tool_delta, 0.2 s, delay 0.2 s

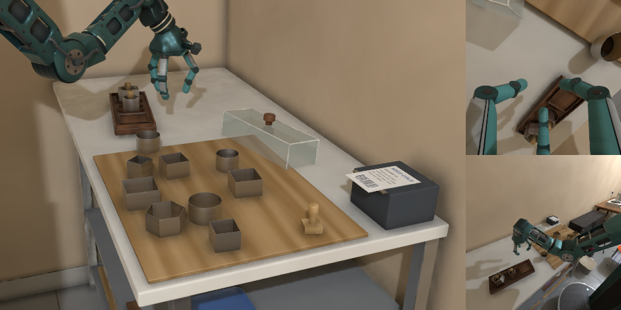R -148 435 1386, 0 100 1, -94 0 -34, 62, tips 0 -39 152, 34 20 152, -34 20 153. Camera 541, 1 40 91, 100 -2 0

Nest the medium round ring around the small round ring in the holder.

R593463499500501511499t500500500i500500500m500500500
